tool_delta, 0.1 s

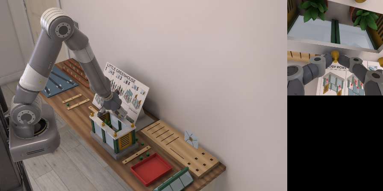R -157 1032 1329, 25 91 34, -77 -3 64, 8, tips 0 -17 174, 30 97 175, 0 15 178, -30 95 176. Camera 2026, -1 57 82, 100 2 0

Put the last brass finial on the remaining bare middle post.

R500500501500500500492t500499500i500501500m500501500r500501500
